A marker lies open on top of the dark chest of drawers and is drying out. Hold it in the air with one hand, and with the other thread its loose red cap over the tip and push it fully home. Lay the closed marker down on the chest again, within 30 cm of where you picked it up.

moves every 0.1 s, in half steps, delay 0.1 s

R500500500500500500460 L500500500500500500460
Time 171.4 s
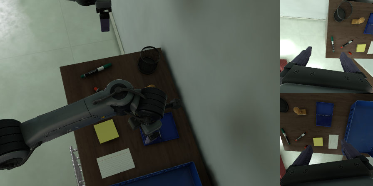C566 R530720317501600504551503414094e446670288 L496714413506600496516495401094e411670405

R496502502501494498460 L500504500503502499460
R490508505500484496460 L503510499507504500460
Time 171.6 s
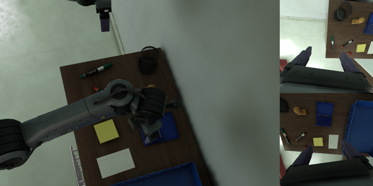C566 R530720318501600504552503415094e446670288 L496714413506600496516495401094e411670405

R479518510499468490460 L504524498514510500500
R468526517499450483469 L508534495523516498460
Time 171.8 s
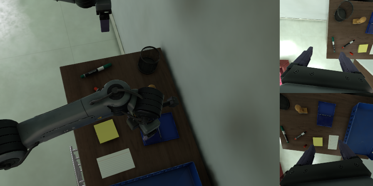C566 R528722318503600505559502419070e444671288 L496716413506600500514499401080e411670405

R458530521499438480500 L509546489527522496467
R456534524498432477500 L512552484527528491500
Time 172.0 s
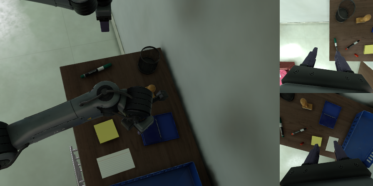C566 R524725320509599506575497434046e438673288 L498720413507599509507508401051e411670404

R458534525495432475500 L516554479523532486500
R454534523492432476500 L517554473518532483500
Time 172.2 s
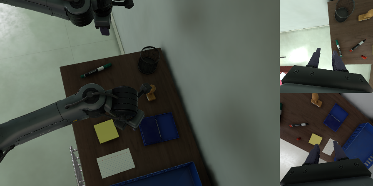C566 R519728323516598508589489455046e430675287 L499726411512598517496518402040e409671401

R454534523489432476500 L519554467513534480500
R456534524487432475500 L520554461508534477500e452514448
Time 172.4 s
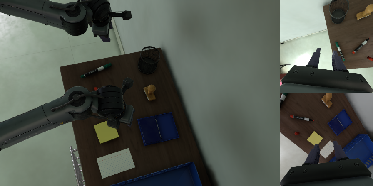C566 R514732326523597509596479480046e422677285 L501732408521596521485524404040e406673395

R456532524486432474500e462504437 L518550457501532477500
R456532524482434472500 L516548456495530478500
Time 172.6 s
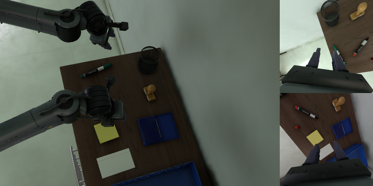C566 R508737329532594511593467514046e414678276 L504740402534592518473528408040e399675386

R457532522481436471500 L514544452491528477500e463506469
R456534524478436472500 L512540451486526477500e465506485
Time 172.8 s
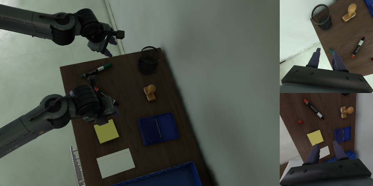C566 R505739331537592512586461533046e414678271 L505743398540591513467528410040e397675384

R455534526475436472500 L507538452483524478500e473506494
R456532524473438471500 L505534451480522480500e482504503
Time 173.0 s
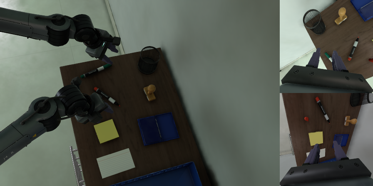C566 R500743334544589514571456556046e416677262 L506748393548587504461526412040e393676382

R454532523471440472500 L505530451477520480500e491502504
R454532523469442471500 L501528453476518482500
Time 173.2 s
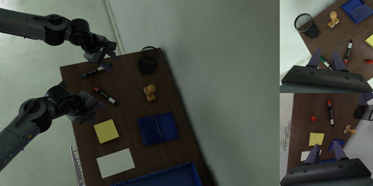C566 R493748337552584516545458579046e423675254 L507752386556582491455521413040e391676383

R456532524467442470500 L497524453472518484500
R453532525464444470500 L497522453472516484500
